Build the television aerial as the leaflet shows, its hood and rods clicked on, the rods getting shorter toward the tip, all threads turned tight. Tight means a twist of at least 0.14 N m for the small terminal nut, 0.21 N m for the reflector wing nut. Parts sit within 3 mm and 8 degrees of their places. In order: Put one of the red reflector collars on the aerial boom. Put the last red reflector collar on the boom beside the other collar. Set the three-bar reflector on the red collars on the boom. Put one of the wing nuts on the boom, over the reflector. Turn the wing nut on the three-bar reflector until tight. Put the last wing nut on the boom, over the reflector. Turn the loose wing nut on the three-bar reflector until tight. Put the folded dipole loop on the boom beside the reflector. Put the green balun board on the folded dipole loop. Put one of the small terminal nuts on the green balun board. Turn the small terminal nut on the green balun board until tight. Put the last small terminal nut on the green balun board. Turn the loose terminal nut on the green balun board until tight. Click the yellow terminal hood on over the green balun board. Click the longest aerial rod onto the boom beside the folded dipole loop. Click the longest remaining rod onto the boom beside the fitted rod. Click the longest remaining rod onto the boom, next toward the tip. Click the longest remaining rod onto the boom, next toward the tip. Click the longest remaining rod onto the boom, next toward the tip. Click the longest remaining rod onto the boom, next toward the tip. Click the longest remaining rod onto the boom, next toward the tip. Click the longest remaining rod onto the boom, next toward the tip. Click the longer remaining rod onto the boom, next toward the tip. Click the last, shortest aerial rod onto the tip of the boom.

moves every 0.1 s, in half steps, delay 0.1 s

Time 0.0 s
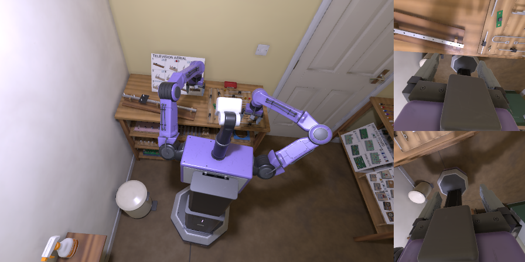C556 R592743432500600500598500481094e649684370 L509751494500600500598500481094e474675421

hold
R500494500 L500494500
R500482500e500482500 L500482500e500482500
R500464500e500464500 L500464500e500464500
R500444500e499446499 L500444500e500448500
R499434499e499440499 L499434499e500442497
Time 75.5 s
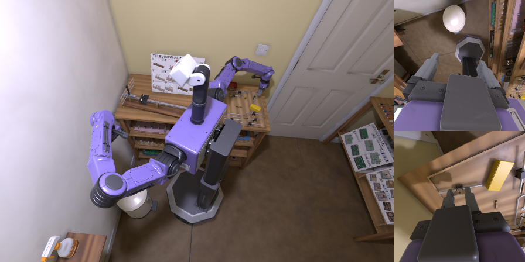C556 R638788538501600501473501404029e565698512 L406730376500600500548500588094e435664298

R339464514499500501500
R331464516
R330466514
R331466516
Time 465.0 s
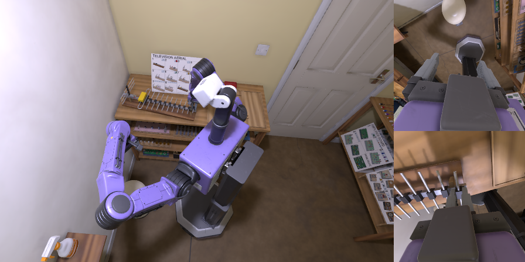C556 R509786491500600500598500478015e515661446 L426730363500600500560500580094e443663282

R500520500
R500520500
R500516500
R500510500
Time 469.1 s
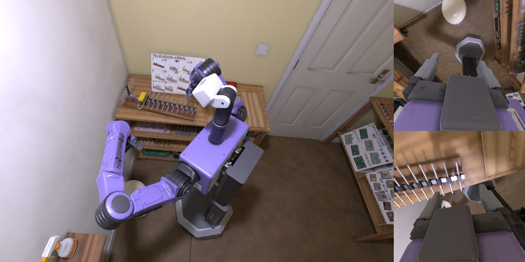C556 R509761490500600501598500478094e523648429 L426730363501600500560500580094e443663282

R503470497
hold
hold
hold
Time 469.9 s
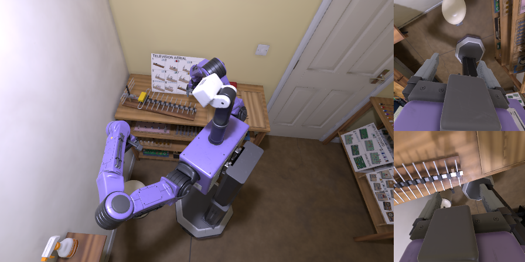C556 R510755489500600500598500478094e525646427 L426730363500600500560500580094e443663282

hold
hold
hold
hold
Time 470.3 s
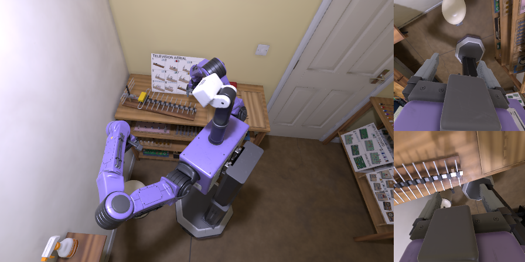C556 R510755489500600500598500478094e525646427 L426730363500600500560500580094e443663282

done
